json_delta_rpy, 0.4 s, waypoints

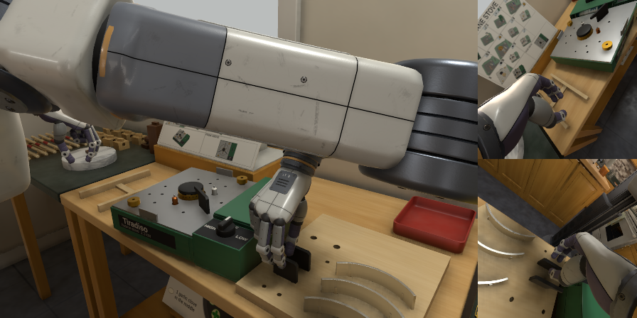R 334 -373 846, -3 1 -100, -96 29 3, 20, tips 15 30 124, 24 64 125, 6 64 126, -10 40 65, -21 39 59. L 430 185 918, -1 0 -100, -71 70 0, 24, tips 15 -28 124, 24 -67 125, 6 -67 125, -10 -40 66, -22 -39 60. Base. Camera -119 -509 1186, 85 40 -34, 41 -91 -3

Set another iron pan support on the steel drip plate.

{"right": {"position": {"x": 0.2, "y": -0.1, "z": -14.4}, "rotation": {"roll": 0.0, "pitch": -0.1, "yaw": 0.0}, "grip": 0.21, "thumb": {"thumb_x": 0.1, "thumb_y": -0.2, "thumb_z": 0.0}, "index": {"index_x": 0.0, "index_y": 0.2, "index_z": 0.0}, "middle": {"middle_x": 0.0, "middle_y": -0.1, "middle_z": -0.9}, "ring": {"ring_x": -0.1, "ring_y": 0.8, "ring_z": -0.5}, "little": {"little_x": 0.2, "little_y": 0.0, "little_z": 0.1}}, "left": {"position": {"x": -0.2, "y": 0.0, "z": 0.1}, "thumb": {"thumb_x": 0.5, "thumb_y": 0.2, "thumb_z": -0.2}, "index": {"index_x": 0.0, "index_y": -0.1, "index_z": 0.0}, "middle": {"middle_x": 0.0, "middle_y": 0.7, "middle_z": 0.3}, "little": {"little_x": 0.2, "little_y": 0.0, "little_z": 0.1}}, "base": {"forward": 0.0, "left": 0.1, "turn_left": 0.0}}
